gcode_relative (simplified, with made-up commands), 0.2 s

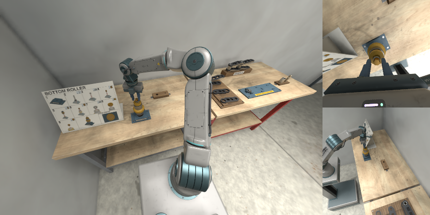R 541 178 198, -1 0 -100, -33 -95 1, 30. Base. Camera 0 133 699, 64 -15 -75, -23 -97 0

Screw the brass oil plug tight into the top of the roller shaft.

G91 G1 X-0.1 Y-0.8 Z0.1 A0.3 B-0.2 C22.8 S30.2
